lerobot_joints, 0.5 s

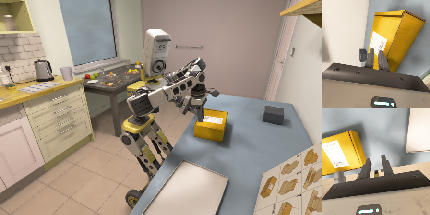R joints 120 50 -93 106 -75 98 -124, 427 -208 1021, 18 0 -98, 1 -100 0, 30. L joints 123 -6 -109 128 55 -101 47, 381 -31 961, 92 2 -38, -38 -1 -92, 13. Torso joints 299. Base. Camera 584 -982 1434, -40 82 -42, 90 43 -2
{"right_j1.pos": 119.6, "right_j2.pos": 50.0, "right_j3.pos": -93.1, "right_j4.pos": 106.5, "right_j5.pos": -74.7, "right_j6.pos": 97.6, "right_j7.pos": -123.6, "right_grip.pos": 27, "left_j1.pos": 123.2, "left_j2.pos": -5.9, "left_j3.pos": -109.2, "left_j4.pos": 128.0, "left_j5.pos": 55.1, "left_j6.pos": -101.0, "left_j7.pos": 47.1, "left_grip.pos": 12, "t1.pos": 298.8, "forward.pos": 0.0, "left.pos": 0.0, "turn_left.pos": 0.0}

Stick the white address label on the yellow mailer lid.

{"right_j1.pos": 119.6, "right_j2.pos": 50.0, "right_j3.pos": -93.1, "right_j4.pos": 106.5, "right_j5.pos": -74.7, "right_j6.pos": 97.6, "right_j7.pos": -123.6, "right_grip.pos": 27, "left_j1.pos": 120.4, "left_j2.pos": 7.4, "left_j3.pos": -103.0, "left_j4.pos": 115.2, "left_j5.pos": 67.2, "left_j6.pos": -85.4, "left_j7.pos": 22.1, "left_grip.pos": 0, "t1.pos": 298.8, "forward.pos": 0.0, "left.pos": -0.1, "turn_left.pos": 0.0}
